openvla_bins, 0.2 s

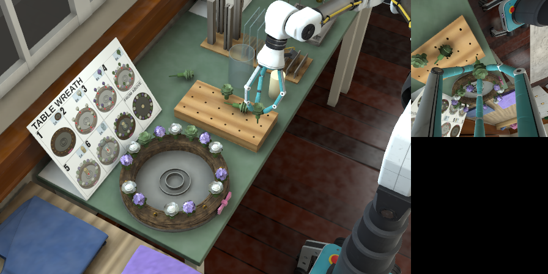R 161 -93 1710, -18 83 53, 3 55 -84, 36, tips 0 -23 199, 21 13 199, -21 12 199. Base. Camera 2229, -1 -62 -78

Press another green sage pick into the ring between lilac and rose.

103 148 101 128 141 145 31 128 128 128 128 128 128 128 128 128 128 128 128
